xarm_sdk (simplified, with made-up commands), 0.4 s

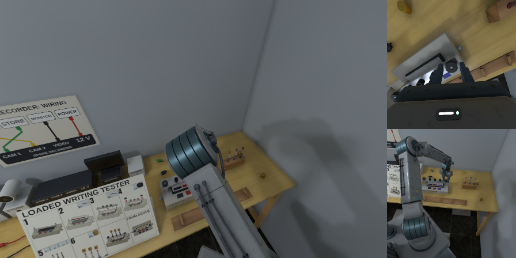R 500 327 873, 0 0 -100, 30 -95 0, 40. Base. Camera 3 183 1570, 72 29 -63, 38 -93 0
arm.set_servo_cartesian([500.1, 327.0, 873.1, -179.8, 0.2, 17.3])
arm.set_gripper_position(312)
base.move(0.0, 0.0, 0.0)

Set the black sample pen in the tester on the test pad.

arm.set_servo_cartesian([510.6, 318.5, 900.6, -179.7, -7.0, 22.2])
base.move(0.1, 0.0, 0.0)
